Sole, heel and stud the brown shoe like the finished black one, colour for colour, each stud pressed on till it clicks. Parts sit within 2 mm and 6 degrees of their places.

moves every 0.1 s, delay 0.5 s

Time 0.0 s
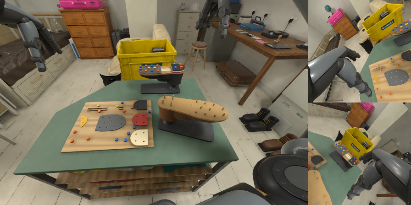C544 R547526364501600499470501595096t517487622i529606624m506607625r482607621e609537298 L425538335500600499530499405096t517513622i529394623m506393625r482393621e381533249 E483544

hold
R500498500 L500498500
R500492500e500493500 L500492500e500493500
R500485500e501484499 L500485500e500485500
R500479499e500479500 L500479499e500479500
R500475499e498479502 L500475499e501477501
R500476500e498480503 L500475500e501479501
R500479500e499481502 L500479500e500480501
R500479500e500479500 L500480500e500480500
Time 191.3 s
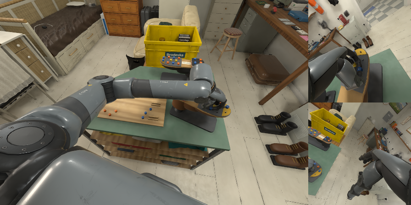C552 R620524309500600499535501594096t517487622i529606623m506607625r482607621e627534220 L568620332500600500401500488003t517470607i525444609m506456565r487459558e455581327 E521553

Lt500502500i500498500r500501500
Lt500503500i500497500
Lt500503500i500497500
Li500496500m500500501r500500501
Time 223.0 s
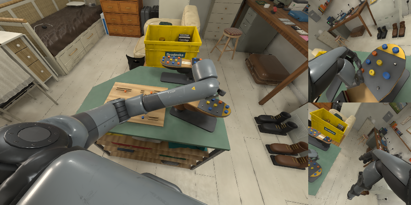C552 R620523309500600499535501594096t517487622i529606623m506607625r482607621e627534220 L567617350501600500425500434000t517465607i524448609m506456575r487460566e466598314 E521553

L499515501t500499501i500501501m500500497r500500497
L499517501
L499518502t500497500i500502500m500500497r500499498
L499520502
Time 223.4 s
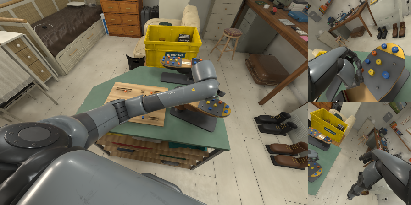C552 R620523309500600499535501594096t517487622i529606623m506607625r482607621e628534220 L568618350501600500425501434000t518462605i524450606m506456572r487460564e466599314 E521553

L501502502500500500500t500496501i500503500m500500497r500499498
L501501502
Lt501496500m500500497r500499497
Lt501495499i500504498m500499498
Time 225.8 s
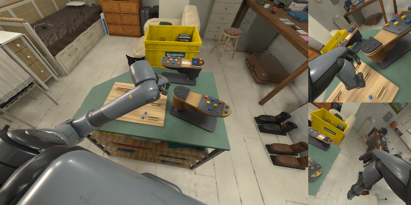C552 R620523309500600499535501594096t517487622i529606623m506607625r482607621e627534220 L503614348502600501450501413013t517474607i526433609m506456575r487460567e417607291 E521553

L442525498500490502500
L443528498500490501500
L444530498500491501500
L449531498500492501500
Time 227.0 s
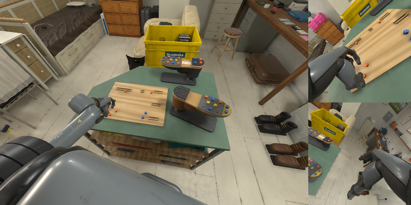C552 R620523309500600499535501594096t517487622i529606623m506607625r482607621e627534220 L435648346500600499485499401013t517475607i526433609m506456575r487460567e397598239 E521553

hold
L501500500
L501502500
L501504500
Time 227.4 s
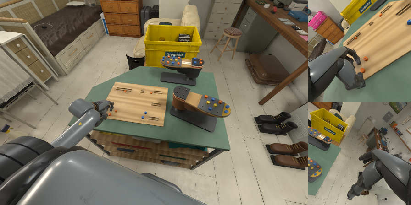C552 R620523309500600499535501594096t517487622i529606623m506607625r482607621e627534220 L433653346500600500486500401013t517475607i526433609m506456575r487460567e398599238 E521553

L501505500
L500506499
L499506499
L499505500
L500505500
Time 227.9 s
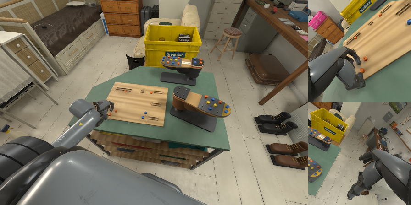C552 R620523309500600499535501594096t517487622i529606623m506607625r482607621e627534220 L434654346500600500486500401013t517475607i526433609m506456575r487460567e398600238 E521553

L501506500
L500500500
hold
hold
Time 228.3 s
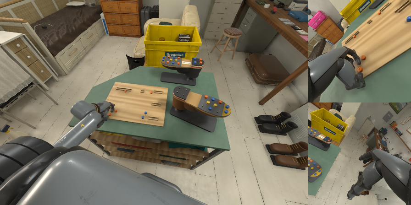C552 R620523309500600499535501594096t517487622i529606623m506607625r482607621e627534220 L434656346500600500486500401013t517475607i526433609m506456575r487460567e399600238 E521553

hold
hold
hold
Lt501498500i500502500
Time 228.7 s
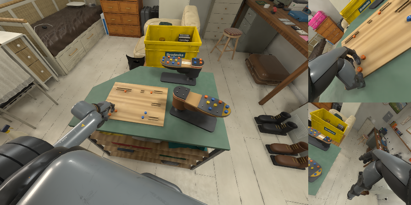C552 R620523309500600499535501594096t517487622i529606623m506607625r482607621e627534220 L434656346500600500486500401013t517475607i526433609m506456575r487460567e399600238 E521553

Lt500495500i499504500
hold
Li500504500
Li499504500
Lt500499500i499504500
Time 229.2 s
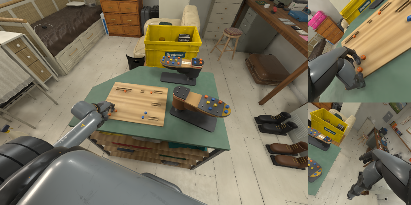C552 R620523309500600499535501594096t517487622i529606623m506607625r482607621e627534220 L434656346500600500486500401012t517474607i526434609m506456575r487460567e399600238 E521553

Lt500498500i499504500
Li499504500
Lt500501500i500501500
L500501500t501499499i500502499m500500499r500500498
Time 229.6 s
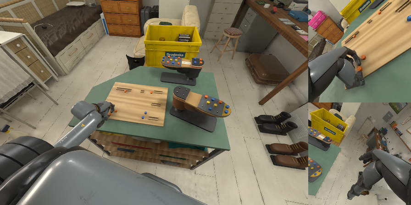C552 R620523309500600499535501594096t517487622i529606623m506607625r482607621e627534220 L434656346500600500486500401006t517470607i525438608m506456575r487460567e399600238 E521553

Lt501498499i500502498m500500497r500500497
Lt501496499i500503499
L500501499m500500497r500500497
Lm500500497r500500497
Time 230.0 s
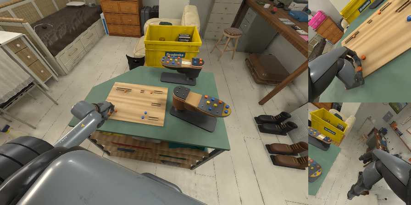C552 R620523309500600499535501594096t517487622i529606623m506607625r482607621e627534220 L434656346500600500486500401004t517469607i525442609m506456575r487460567e399600238 E521553

L500501500i500503499m500500497r500500497
Li500504499m500500497r500500497
hold
Lm500500497r500499498
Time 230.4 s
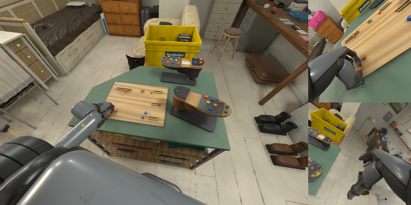C552 R620523309500600499535501594096t517487622i529606623m506607625r482607621e627534220 L434656346500600500486500401003t517469607i525442608m506456572r487460564e399600238 E521553

hold
hold
L502489500m500500499r500499499
L506478499
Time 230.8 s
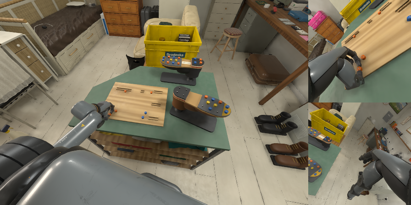C552 R620523309500600499535501594096t517487622i529606623m506607625r482607621e627534220 L434656346500600500486500401003t517469607i525442609m506456568r487460560e399600238 E521553

L519469498500501501500t500497499i500503498
L535465497t500498500i500502499m500500501r500500501
L548464497500501500500m500500502
L554466496r500501502
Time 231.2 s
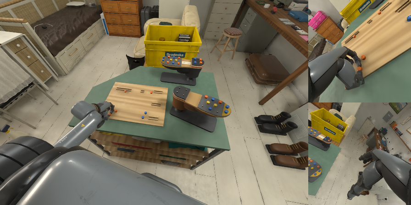C552 R620523309500600499535501594096t517487622i529606623m506607625r482607621e627534220 L434655346500600500486500401003t517469607i525442609m506456566r487459559e399600238 E521553

L557469496500501500500t501497499m500500502
L559472496500502500500t501496499i500503499m500500501
L559474495i500504498e520516548
L559475495500502499500t501495498m500500499r500499499
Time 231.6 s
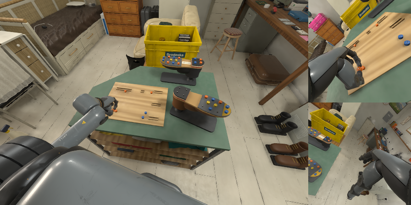C552 R620523309500600499535501594096t517487622i529606623m506607625r482607621e627534220 L448640344500600500485500401003t517469608i525442609m506456566r487458559e399602243 E521553

L560476495m500500498r500499498
L561478495499502500500
L562480495499502500500m500500498
L563480495t501496499
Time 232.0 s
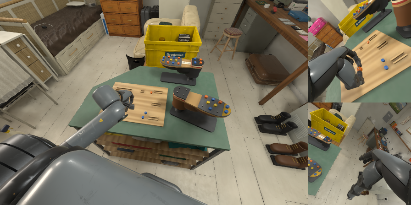C552 R620523309500600499535501594096t517487622i529606623m506607625r482607621e627534220 L474627342499600500483500401003t517468608i525442609m506456568r487459560e407610261 E521553

L562482495500502500500
L563484494
L563486494500502499500e555491526
L563489495e553487521
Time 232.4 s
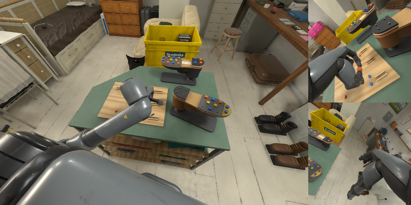C552 R620523309500600499535501594096t517487622i529606623m506607625r482607621e627534220 L501618340499600500480500402002t517468607i525442609m506456566r487458559e426615284 E521553

L560494495500501499500e545483519
L556498495e534477524
L545506497500501499500e521476524
L534512498500501499500e512480518
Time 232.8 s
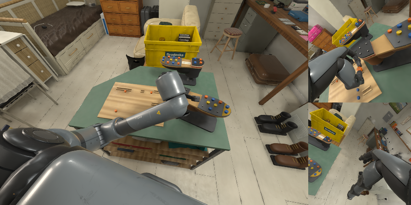C552 R620523309500600499535501594096t517487622i529606623m506607625r482607621e627534220 L529610338499600500478500402002t517468607i525442609m506456565r487458558e451613298 E521553

L520516499e505491508
L509516500e499500500
L502510500
Lt501498499i500503498m500500501
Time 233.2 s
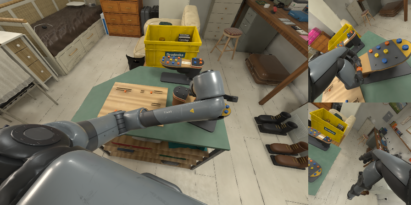C552 R620523309500600499535501594096t517487622i529606623m506607625r482607621e627534220 L553610336499600500477500403002t517468607i525442609m506456565r487458558e467604308 E521553

L499501501m500500502r500500501
Lr500501502
Lt501497499i500503499m500500502
hold
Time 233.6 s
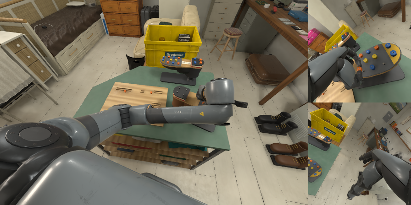C552 R620524309500600499535501594096t517487622i529606623m506607625r482607621e627534220 L559616336499600500476500403002t517468607i525442609m506456565r487458558e469602310 E521553

L500502500
L500505500
L500506500
L500505500
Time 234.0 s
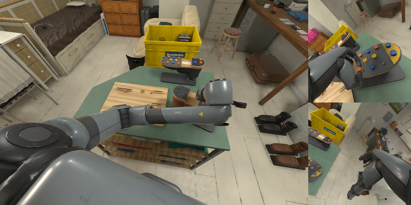C552 R620524309500600499535501594096t517487622i529606623m506607625r482607621e627534220 L559616336500600500476500403003t517469607i525442609m506456567r487459560e469602310 E521553

L500504500
L500504500
L500503500
hold
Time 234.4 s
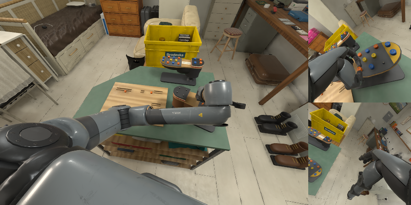C552 R620524309500600499535501594096t517487622i529606623m506607625r482607621e627534220 L559618336499600500476500403003t517469607i525442609m506456568r487459560e469602309 E521553

hold
Lt501498500i500502499
Lt500501500i500501500
Li500499500
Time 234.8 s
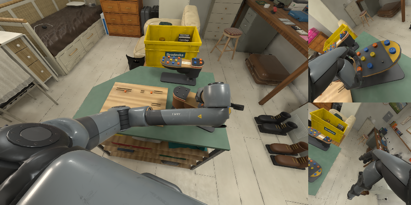C552 R620524309500600499535501594096t517487622i529606623m506607625r482607621e627534220 L559619336500600500476500403003t517469607i525442609m506456568r487459560e468603309 E521553

Lt500502500i500498500
Lt500502500i500497500
Lt500503500i500497500
Lt500502500i500496500m500500501r500500501
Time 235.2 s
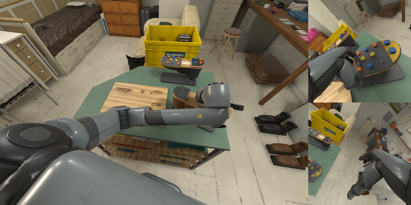C552 R620524309500600499535501594096t517487622i529606623m506607625r482607621e627534220 L559619336500600500476500403003t517469608i525442609m506456568r487459560e468603309 E521553

Lt500499500m500500504r500501503
L500498500t501498500m500500505r500501505
L500494500m500500505
L500491500r500500503
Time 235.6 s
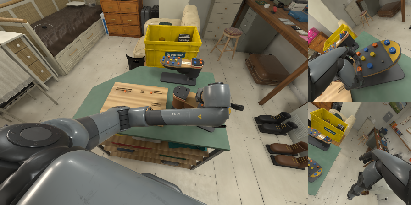C552 R620524309500600499535501594096t517487622i529606623m506607625r482607621e627534220 L559619336500600500476500403007t516472608i525440609m506456568r487459560e468603309 E521553

L500491499m500500502
L500493499r500500501
hold
L500499500
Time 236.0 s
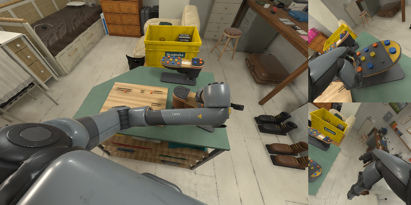C552 R620524309500600499535501594096t517487622i529606623m506607625r482607621e627534220 L559618336500600500476500403008t517471608i525437609m506456573r487460565e468603309 E521553

hold
hold
Lt500496500i500505500
L499502500
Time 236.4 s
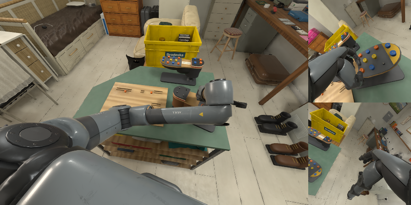C552 R620524309500600499535501594096t517487622i529606623m506607625r482607621e627534220 L559615336500600500476500403008t517471608i525437609m506456575r487460566e469602310 E521553

Lt500496500i500505500
L500502500t500497500i500505500
L500502500i500505500
L500503499t500497500i500505500
L500503500t500497500i500505500
L500504500t500500499i500501499
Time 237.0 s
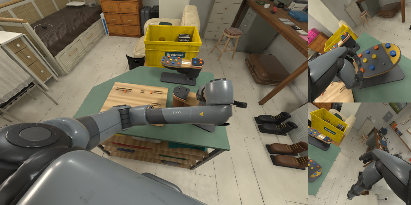C552 R620524309500600499535501594096t517487622i529606623m506607625r482607621e627534220 L559616336500600500476500403002t517467608i525441609m506456575r487460566e469602310 E521553

L499507500t501498498i500502498m500500499r500500499
L499509501m500500497r500500498
L500510501r500500497
L500512501m500500497r500500497
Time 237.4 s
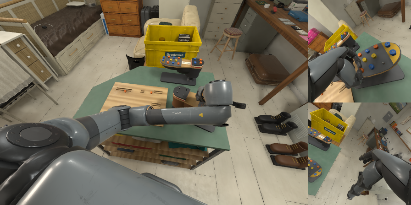C552 R620524309500600499535501594096t517487622i529606623m506607625r482607621e627534220 L559617336500600500476500403000t517465608i524447609m506456575r487460566e469602309 E521553

L499513501m500500497
L499515502
L499517502t500497501i500501501m500500497r500499498
L499519501
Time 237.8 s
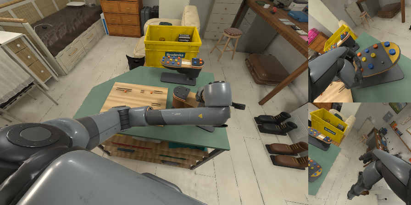C552 R620523309500600499535501594096t517487622i529606623m506607625r482607621e628534220 L559618336500600500476500403000t517465606i524449606m506456573r487460565e469603309 E521553

L500501502499500501500t501496501i500502501m500500497r500499498
Lt501495501i500503501r500499498
Li500503499m500500497r500499497
L499503500t501495500i500504499
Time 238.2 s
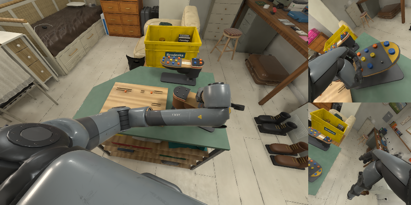C552 R620523309500600499535501594096t517487622i529606623m506607625r482607621e628534220 L560618336501600501476501403000t518464604i524449605m506456570r487460563e469603310 E521553

Lm500499498r500499498
Lt500496499r500499498
L498498501499500501500t500497499i500502499r500500499
L497487501t500504501i501494501m500501504r500501504e502493506
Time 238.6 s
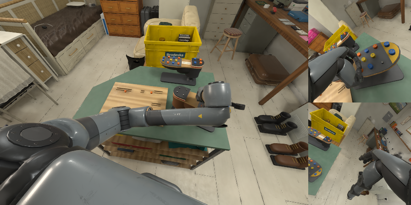C552 R620524309500600499535501594096t517487622i529606623m506607625r482607621e627534220 L559618336501600500476501403000t518462605i524451606m506456566r487458560e468603309 E521553

L488476502t500511502i502485502m500502508r500502508e494487515
L471473504t500513503i502484502m500499507r500500507e480490515
L454480506500501500500i501488501m500499506r500501505e465500507
L443491508t500505500m500500504r500501503e452506498
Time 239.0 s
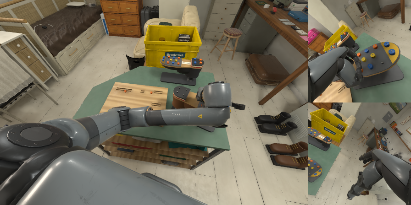C552 R620523309500600499535501594096t517487622i529606623m506607625r482607621e627534220 L559617336501600500476501403000t518461606i524451607m506455564r486457557e469603309 E521553

L438501510500502501500
L437507510
L437511509499502501500
L438514509
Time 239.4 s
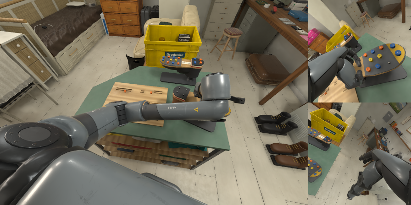C552 R620523309500600499535501594096t517487622i529606623m506607625r482607621e627534220 L550608337500600500476500403009t518472608i526436609m506456571r487459564e459600314 E521553

L439517509500501501500e441501463
L439519509500502501500e443497457
L440520509500502501500e445490455
L441521508500502501500
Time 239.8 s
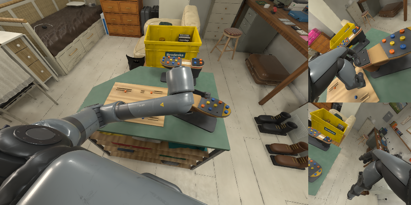C552 R620524309500600499535501594096t517487622i529606623m506607625r482607621e627534219 L523609341500600500473500404013t518474608i526433609m506456575r487460566e433604307 E521553

L441523508
L442526509500501500500
L443529508500502500500
L444531508500502501500
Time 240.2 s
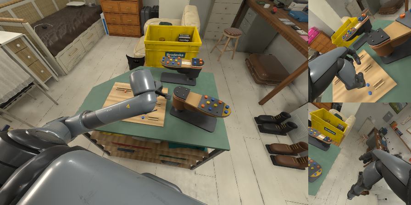C552 R620524309500600499535501594096t517487622i529606623m506607625r482607621e627534219 L496617345500600499470499404013t518475608i526433609m506456575r487460566e408602288 E521553

L448532508
L453533507500501500500
L461533505
L471531504
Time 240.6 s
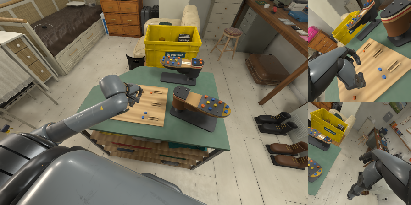C552 R620524309500600499535501594096t517487622i529606623m506607625r482607621e627534220 L470627348500600499468499405013t518475608i526433609m506456575r487460566e392593267 E521553

L482527502501500501500
L491522501
L497513501
L499506500
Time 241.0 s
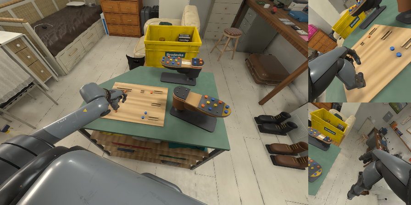C552 R620524309500600499535501594096t517487622i529606623m506607625r482607621e627534220 L448641351499600499465499406013t518475608i526433609m506456575r487460566e388589255 E521553

hold
hold
hold
L501500500
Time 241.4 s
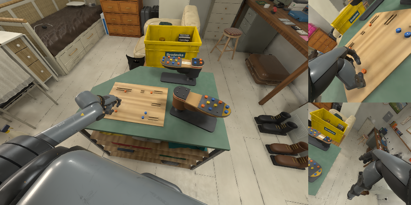C552 R620524309500600499535501594096t517487622i529606623m506607625r482607621e627534220 L441652352499600500465499406013t518475608i526433609m506456575r487460566e389590253 E521553

L502502499500500499500
L502504499
L501506499500501499500
L500506500
L500506500
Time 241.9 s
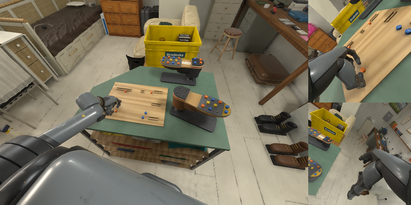C552 R620524309500600499535501594096t517487622i529606623m506607625r482607621e627534220 L441653352499600500466499406013t518475608i526433609m506456575r487460566e389591253 E521553

L500505500
L500505500
L500506500
L500500500
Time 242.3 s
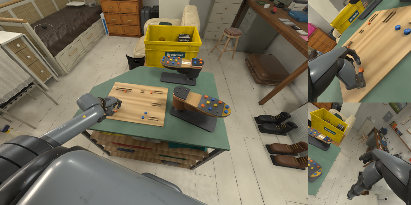C552 R620524309500600499535501594096t517487622i529606623m506607625r482607621e627534220 L442655352500600500465500406013t518475608i526433609m506456575r487460566e390591252 E521553

Lt499500501
Li500500501
hold
hold
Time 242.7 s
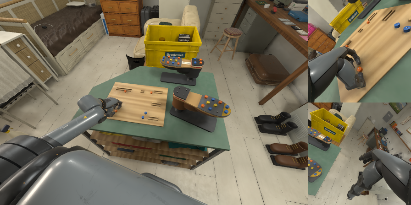C552 R620524309500600499535501594096t517487622i529606623m506607625r482607621e627534220 L442657352500600500465500406013t518475607i526433608m506456575r487460566e390592253 E521553

hold
Lt500495500i499505500
hold
Li499505500
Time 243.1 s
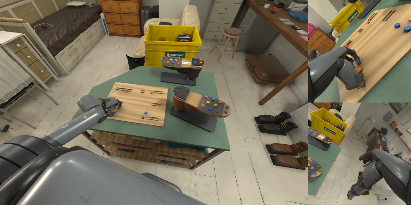C552 R620524309500600499535501594096t517487622i529606623m506607625r482607621e627534219 L442656352500600500465500406013t517474608i526433609m506456575r487460566e390592252 E521553

Li499505500
Li499505500
Lt500499500i499505500
L500501500t500502500i500501500
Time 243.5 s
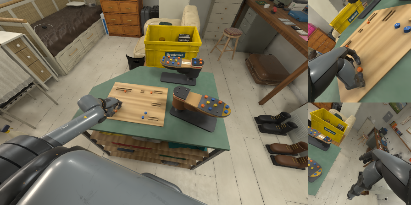C552 R620524309500600499535501594096t517487622i529606623m506607625r482607621e627534220 L442656352500600500465500406008t517471608i525436609m506456575r487460566e390592253 E521553

Lt501500499i500501499m500500499r500500499
Lt501498499i500502498m500500497r500500497
Lt501497499
Lt501496499i500504499m500500497r500500497
